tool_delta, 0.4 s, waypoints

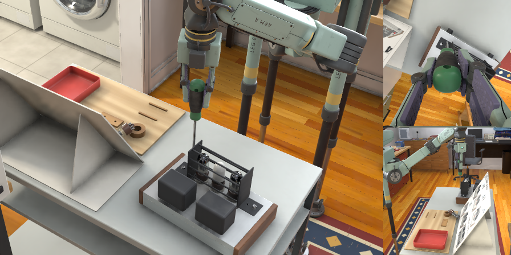R 46 777 1017, 0 100 0, 99 0 -13, 31. Base. Camera 1037, 3 65 76, 100 -4 0

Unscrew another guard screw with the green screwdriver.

R483482524500500570488 B500500500
